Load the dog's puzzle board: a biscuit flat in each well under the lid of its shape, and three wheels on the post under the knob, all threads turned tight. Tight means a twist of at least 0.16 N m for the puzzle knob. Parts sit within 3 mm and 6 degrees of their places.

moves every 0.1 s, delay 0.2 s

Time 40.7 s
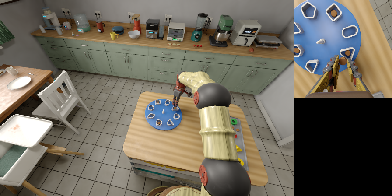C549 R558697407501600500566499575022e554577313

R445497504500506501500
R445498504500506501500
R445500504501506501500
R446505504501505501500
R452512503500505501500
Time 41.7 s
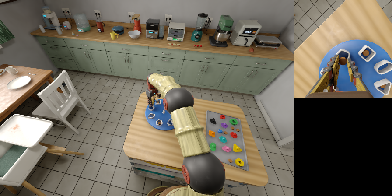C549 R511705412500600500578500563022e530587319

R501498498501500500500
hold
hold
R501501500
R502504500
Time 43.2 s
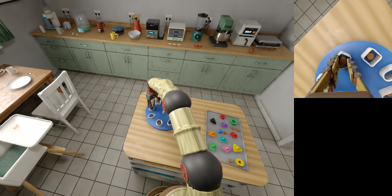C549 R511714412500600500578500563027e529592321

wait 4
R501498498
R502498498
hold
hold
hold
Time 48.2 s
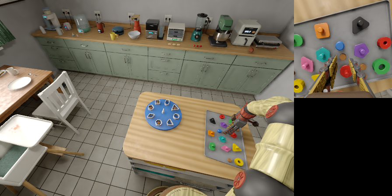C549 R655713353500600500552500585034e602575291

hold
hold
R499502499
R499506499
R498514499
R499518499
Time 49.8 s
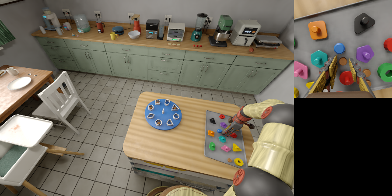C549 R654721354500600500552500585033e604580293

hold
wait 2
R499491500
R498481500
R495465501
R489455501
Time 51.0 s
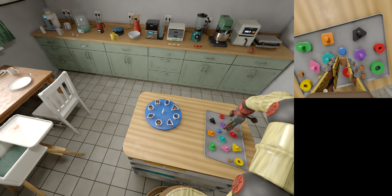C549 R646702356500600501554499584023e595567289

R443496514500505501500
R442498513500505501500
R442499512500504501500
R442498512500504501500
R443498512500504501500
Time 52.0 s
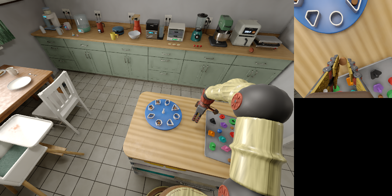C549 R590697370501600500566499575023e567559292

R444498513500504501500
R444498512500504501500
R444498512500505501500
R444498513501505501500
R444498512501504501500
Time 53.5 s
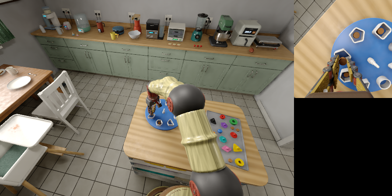C549 R510704389501600499581499559023e530572306

R501498499501500501500
hold
hold
R501501499
R503504500
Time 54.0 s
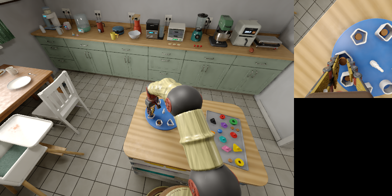C549 R509707390500600500581500559023e529573307

R503510500
R502513499
R500512499
R500507499501500500512
hold
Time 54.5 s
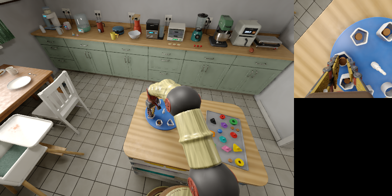C549 R510711390500600500581500559023e529576309

R501500498
hold
hold
hold
hold
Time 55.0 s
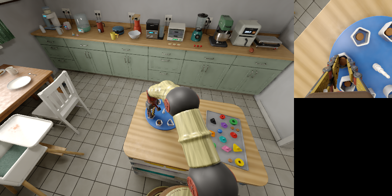C549 R510714390500600501581499559024e529577310

hold
hold
hold
R502492497500501500500
R506486495500502500500
R518481487500505500500
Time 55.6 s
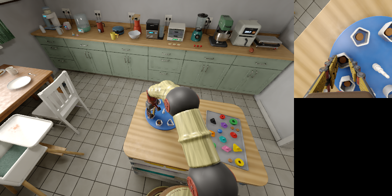C549 R510714390500600501581500559034e529577310

R532482478500509500500
R543487471500513501500
R547492469500514501500
R547497469499515500500
R547498469499515499500
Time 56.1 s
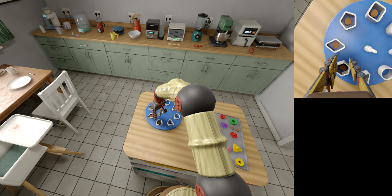C549 R523707381499600501588500547035e535568303

R547499469499514499500
R548499468499514499500
R548498468500515500500
R548498468500515500500
R548498468499514499500
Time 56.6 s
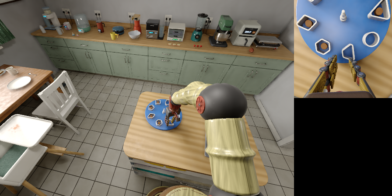C549 R546707366500600500597500523035e547560295

R547499469499514499500
R547499468499514499500
R548499469500515499500
R548498468500515499500
R548499468499515500500
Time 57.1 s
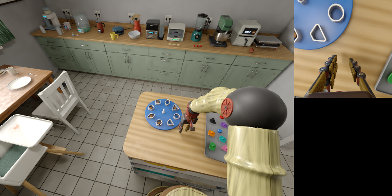C549 R570707351499600500600501498035e558555286

R547499468499514500500
R548499469499514499500
R548499469500514499500
R548498469500515499500
R548499468499515499500
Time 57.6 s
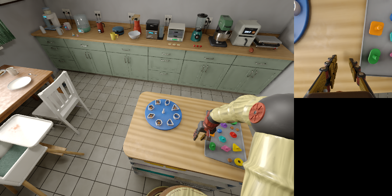C549 R591707337499600500597501474035e569553278

R548499468499514499500
R548499469499514499500
R548499469499515499500
R548499469499515499500
R547501469500514499500
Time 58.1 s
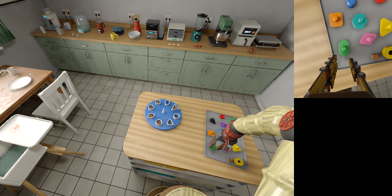C549 R617707320499600501586501449035e580552271

R544505471500513499500
R540509474499512499500
R528511482499509499500
R515511491499505499500
R504506497
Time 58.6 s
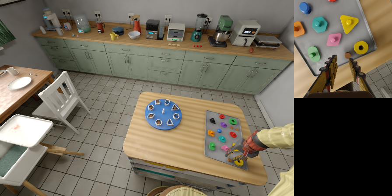C549 R638710305499600501571501430035e592555265

R500501499
R498499499500500499500
hold
hold
R499502500
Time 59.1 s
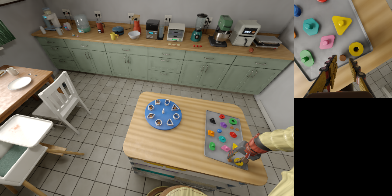C549 R641713304499600500569501428035e595557265

R498506500
R498514500
R498518500
R499517499
R499511499
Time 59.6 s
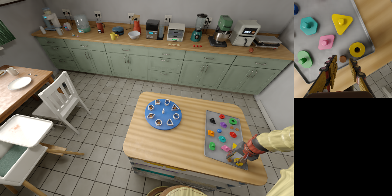C549 R640717304499600500569500428035e597559267

R499504499
hold
hold
R499498500500500499486
hold
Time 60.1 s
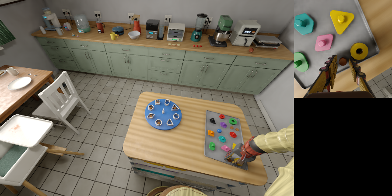C549 R640722304500600500569500428035e599562269

R499499500500500500500
hold
R499498499
hold
hold
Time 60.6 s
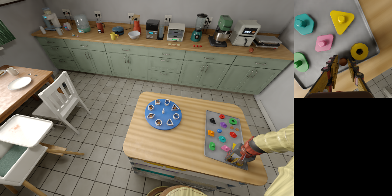C549 R640722304500600500570500428028e599562269

hold
R499492499500500500497
R498483501
R494470507500499500500
R487463514
R478466526500498500500
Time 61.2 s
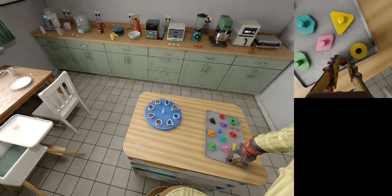C549 R640719304500600500569500428023e598560268

R470476536500496500500
R466487544500495500500
R466493546500496500500
R465497545500496501500
R465498544501496501500
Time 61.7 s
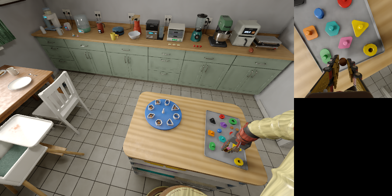C549 R630706319501600500573499432023e587554270

R464499544501496501500
R464499544501496501500
R465499545501495501500
R465499545501495501500
R465499545501496501500
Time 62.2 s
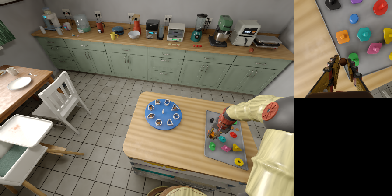C549 R613705341500600499577499437023e579556281

R465499544501496500500
R466498544501496500500
R466498544501496501500
R466498544501496501500
R466499544501496501500
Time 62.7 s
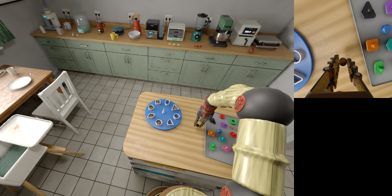C549 R595705364501600499582499443023e571562293

R466499544501495501500
R467498544501495501500
R467498544501496500500
R466498544501496500500
R466498544501496501500
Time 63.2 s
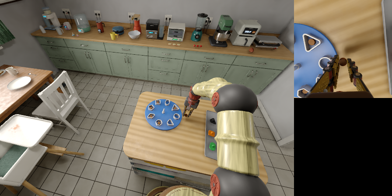C549 R579705387500600499586499450023e563570305

R466498543501496501500
R467498543502496500500
R467499543502496500500
R468499542501496501500
R471501538501496501500
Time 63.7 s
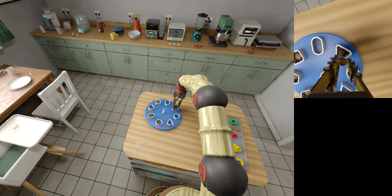C549 R561705409500600499590499456023e555583317

R479503527
R487503516501498500500
R495500506
hold
hold
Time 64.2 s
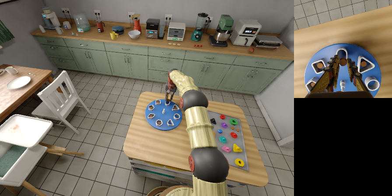C549 R549707426500600499592499461023e549599326

hold
hold
hold
hold
R502498497
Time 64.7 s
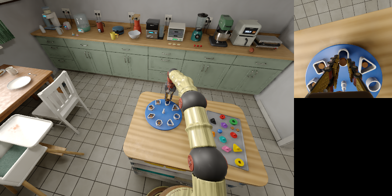C549 R549707427500600500592500461023e548600327

hold
hold
hold
R501501498
R501505498
R501510498
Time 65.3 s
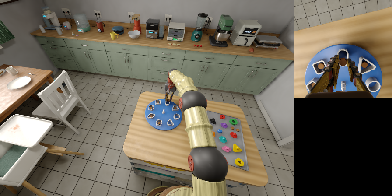C549 R549707427500600500592500461023e549600327

R500512499
R500511498
R500507498501500500512
hold
R501499498
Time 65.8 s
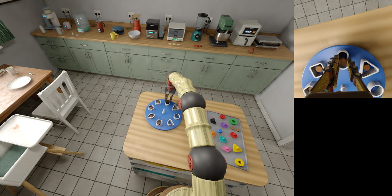C549 R549713427500600500592500461023e549603328

hold
hold
hold
hold
hold
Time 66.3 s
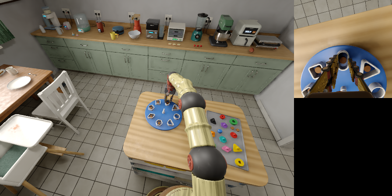C549 R549714427500600500592500461032e549603328

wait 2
R502491497
R507485495500499500500
R521480488500496500500
R536483480500493500500
R548487475500492500500
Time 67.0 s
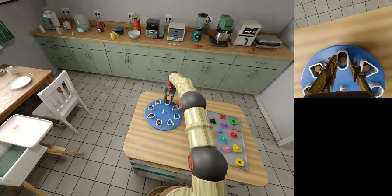C549 R550711426500600501592500461035e549601327

R551492473500491500500
R552497472499490500500
R552498473499490500500
R552499473500490500500
R552498473500490500500
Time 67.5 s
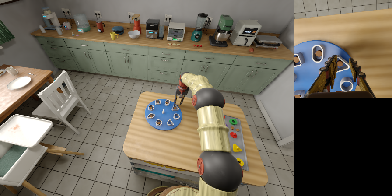C549 R571706415500600501597500475035e560589321

R552498472500490499500
R553497473500490499500
R552498473499490499500
R552498473499491499500
R552499473500491499500
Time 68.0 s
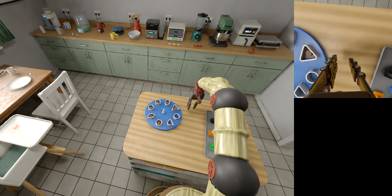C549 R597707402500600501600501493035e573583313

R552499472500490500500
R552498472500490500500
R553498473500490499500
R552499473500490499500
R552499473499490499500
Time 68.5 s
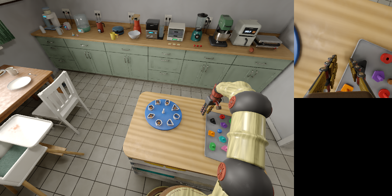C549 R623707389499600501599501510035e586581307

R552498473499491499500
R552498473500491499500
R551499473500490500500
R550500473500490500500
R548504474500491499500
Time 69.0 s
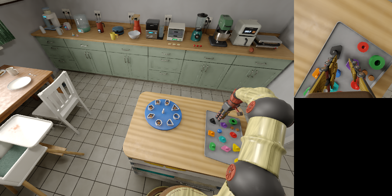C549 R647707377500600500597500525035e599582300

R543507477500492499500
R529512483500494499500
R516511491
R504507497500499499500
hold
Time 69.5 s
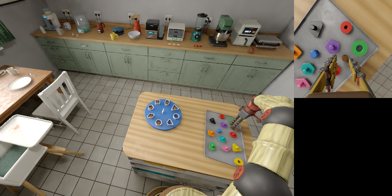C549 R671710364499600500591501541035e610588296

Re502501505
hold
hold
hold
hold
